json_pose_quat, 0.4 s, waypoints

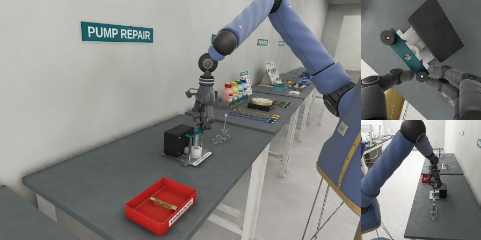R 693 -83 946, 0 0 -100, 34 -94 0, 26, tips 0 -25 158, 15 25 160, -15 22 159. Camera 715 891 1289, 7 -95 -31, -99 -9 4
{"arm": {"position": [0.693, -0.083, 0.946], "rotation": [0.000, 0.985, 0.171, 0.001], "gripper": 0.026, "thumb": [0.000, -0.025, 0.158], "index": [0.015, 0.025, 0.160], "middle": [-0.015, 0.022, 0.159]}}

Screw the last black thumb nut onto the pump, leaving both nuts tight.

{"arm": {"position": [0.692, -0.082, 0.946], "rotation": [0.000, 0.985, 0.170, 0.001], "gripper": 0.023, "thumb": [0.000, -0.021, 0.159], "index": [0.015, 0.020, 0.160], "middle": [-0.015, 0.023, 0.159]}}
